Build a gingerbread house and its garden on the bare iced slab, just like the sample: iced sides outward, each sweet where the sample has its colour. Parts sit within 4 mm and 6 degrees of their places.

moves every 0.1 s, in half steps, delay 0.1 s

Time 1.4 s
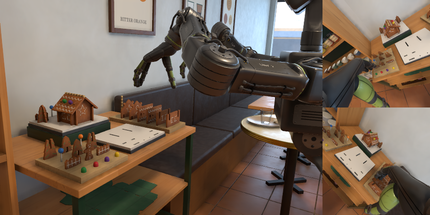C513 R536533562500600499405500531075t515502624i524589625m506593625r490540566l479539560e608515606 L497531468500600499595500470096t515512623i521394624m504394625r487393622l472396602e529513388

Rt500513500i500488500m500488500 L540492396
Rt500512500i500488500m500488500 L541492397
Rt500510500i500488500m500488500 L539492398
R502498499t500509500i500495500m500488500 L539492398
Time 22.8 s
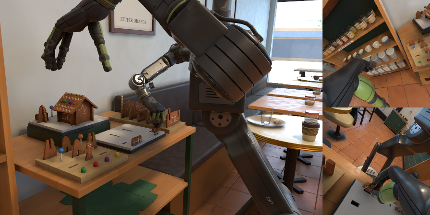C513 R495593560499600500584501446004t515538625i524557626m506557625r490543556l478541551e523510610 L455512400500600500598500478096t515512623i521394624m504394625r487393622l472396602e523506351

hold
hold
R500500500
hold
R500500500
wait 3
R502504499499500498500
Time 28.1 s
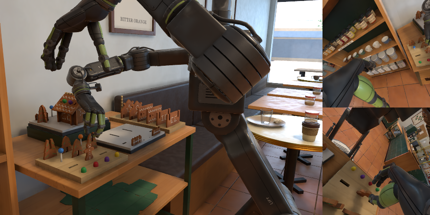C513 R435581486485596478583500444027t515526625i524568626m506567625r490540566l478539559e476518551 L455512399500600500598500478096t515512623i521394624m504394625r487393622l472396602e523506351

hold
R502502504
hold
hold
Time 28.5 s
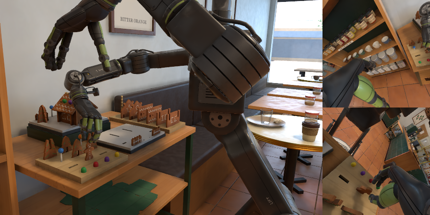C513 R434584486485596478583500444027t515526625i524568626m506567625r490540566l478539559e476519550 L455512400500600500598500478096t515512623i521394624m504394625r487393622l472396602e523506351

R503512501t500507500i500495500m500495500
R504526503
R502532504i500494500m500495500
R501530502t500506500i500494500m500495500
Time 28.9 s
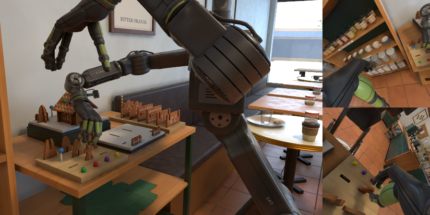C513 R434588486485596478583500444017t515532625i524563626m506563625r490540566l478539559e476522549 L455512399500600500598500478096t515512623i521394624m504394625r487393622l472396602e523506351

R503522501t500506500i500494500m500495500
R503514501t500506500i500494500m500495500
R503506501t500506500i500494500m500495500
Rt500501500i500499500m500497500
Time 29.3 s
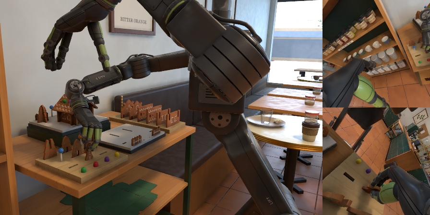C513 R434593486485596478583500444006t515537625i524557626m506558626r490540566l478539559e477524548 L455512400500600500598500478096t515512623i521394624m504394625r487393622l472396602e523506351

Rt500506498i499497499m500498499
Rt501511496i499496498m500497498r500500497l501501498
Rt501512496
Rt501510496r500500497l501501497
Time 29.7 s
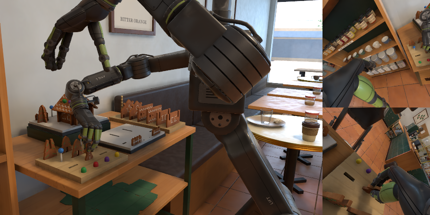C513 R434593486485596478583501444004t515538625i524557626m506557625r490540565l479539558e477524548 L455512400500600500598500478096t515512623i521394624m504394625r487393622l472396602e523506351

R504496503t501509497i499495498r500500497
R504484503r500500497l500500498
R505472506r500500497l500500498
R518462527
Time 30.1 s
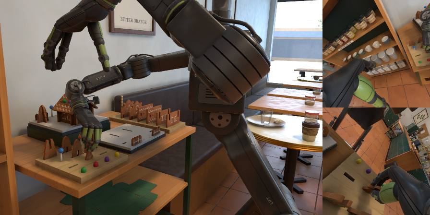C513 R434591486485596478583501444004t515538625i524557626m507557625r490540561l479540555e476523550 L455512400500600500598499478096t515512623i521394624m504394625r487393622l472396602e523506351

R535458554r500500497l500501498
R555464585
R571476608500498500500e542470617
R578484618r500501498l500501498
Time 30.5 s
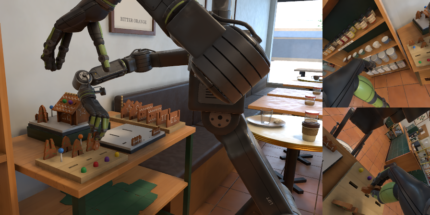C513 R443583500484596478583501444004t515538625i524557626m507557625r490540558l479541553e483516572 L455512400500600500598500478096t515512623i521394624m504394625r487393622l472396602e523506351

R578488618502498499500
R577494616
R573498613499496498500m499496498r499501499
R565506600
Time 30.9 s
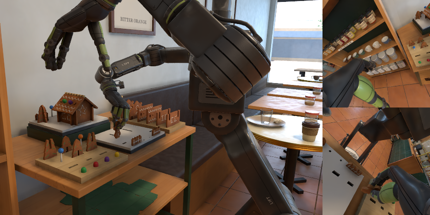C513 R459581525484596479583502445004t515538625i524557626m507557625r490541557l478542551e500513595 L455512400500600500598500478096t515512623i521394624m504394625r487393622l472396602e523506351

R553514581
R534526552t502509497m500496498r500502499
R517532525
R506522508
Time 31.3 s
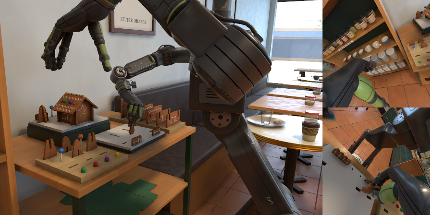C513 R469585540485596478584501446004t515538625i524557626m506557625r490543556l478542551e509515603 L455512400500600500598500479096t515512623i521394624m504394625r487393622l472396602e523506351

hold
hold
hold
hold
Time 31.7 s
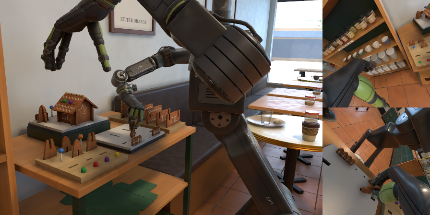C513 R469587541485596478584501446004t515538624i524557626m506557625r490543555l478542551e509515602 L455512400500600500598499478096t515512623i521394624m504394625r487393622l472396602e523506351

R501502502496502497500
R499506503492504493500
R500510500493504495500
R500510500
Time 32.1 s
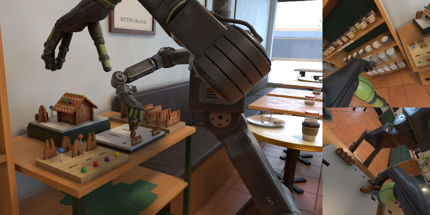C513 R469589541488596475583496444004t515538624i524557626m506557625r490543555l478542551e509517602 L455512400500600500598500478096t515512623i521394624m504394625r487393622l472396602e523506351

R501508502
R503510501
R503512501
R501496502
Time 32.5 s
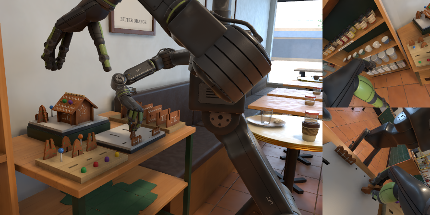C513 R469590541487596475583496444003t515539624i524557625m506557625r490543555l478542551e509518602 L455512399500600500598500478096t515512623i521394624m504394625r487393622l472396602e523506351

hold
hold
R503500501
hold
